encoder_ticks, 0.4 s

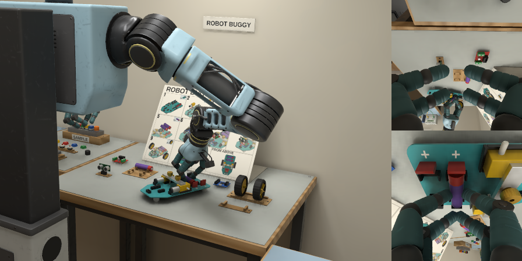R joints 32 53 -63 109 -121 54 75, 426 -141 48, 20 38 -90, -89 45 0, 10, tips 18 -12 128, 19 13 130, -19 5 127, -19 -5 127. L joints 77 70 -98 102 -76 59 24, 438 258 131, 0 -41 -91, 100 0 0, 16, tips 19 16 109, 19 -16 109, -19 -16 109, -19 16 109. Torso joints 782. Base. Camera -739 -737 534, 87 42 -25, 45 -89 4
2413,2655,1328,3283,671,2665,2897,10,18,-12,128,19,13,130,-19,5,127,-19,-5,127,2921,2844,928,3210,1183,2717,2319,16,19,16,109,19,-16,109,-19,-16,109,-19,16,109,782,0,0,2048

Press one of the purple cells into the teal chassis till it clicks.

2410,2661,1330,3291,674,2662,2900,23,18,-21,130,19,22,130,-19,17,128,-19,-16,128,2922,2847,928,3214,1182,2718,2321,17,19,17,109,19,-17,109,-19,-17,109,-19,17,108,781,0,0,2048
